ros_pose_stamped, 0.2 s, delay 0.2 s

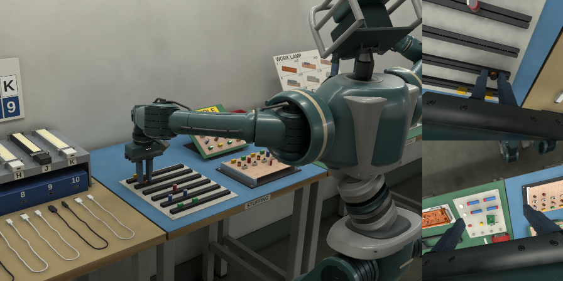R 311 -332 309, 0 0 -100, 0 100 0, 110. L 546 320 28, 0 0 -100, -1 100 0, 20. Base. Camera -688 1099 732, 71 -60 -37, -64 -77 3
right_pose: {position: {x: 0.3113, y: -0.3319, z: 0.3093}, orientation: {x: 0.000, y: 1.000, z: 0.000, w: 0.000}}
right_gripper: {position: 0.1100}
left_pose: {position: {x: 0.5463, y: 0.3204, z: 0.0281}, orientation: {x: 0.003, y: -1.000, z: 0.000, w: 0.002}}
left_gripper: {position: 0.0200}
base: {forward: 0.0000, left: 0.0000, turn_left: 0.000}

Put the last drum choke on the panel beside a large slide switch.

left_pose: {position: {x: 0.5460, y: 0.3205, z: 0.0234}, orientation: {x: 0.003, y: -1.000, z: -0.003, w: -0.002}}
left_gripper: {position: 0.0139}
base: {forward: -0.0001, left: 0.0001, turn_left: 0.000}
